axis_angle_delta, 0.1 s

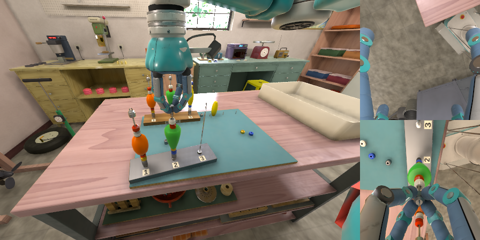R 364 -154 215, -1 0 -100, -49 87 0, 11, tips 0 -13 123, 12 0 123, 0 11 123, -12 0 123. L 476 258 404, 0 0 -100, 0 -100 0, 126, tips 0 73 123, 73 0 123, 0 -73 123, -73 0 123. Base. Head -32 34. Camera 152 -46 340, 70 -43 -57, -52 -85 0

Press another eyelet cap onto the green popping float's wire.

right position: 0.1 -0.1 0.3; rotation: -0.49 -0.80 -0.36 0.1; gripper: 1.4; thumb: 0.0 -0.3 0.0; index: 0.3 0.0 0.0; middle: 0.0 0.3 0.0; ring: -0.3 0.0 0.0
left position: 0.0 0.0 0.0
base: 0.0 0.0 0.0
head: 0.1 0.0
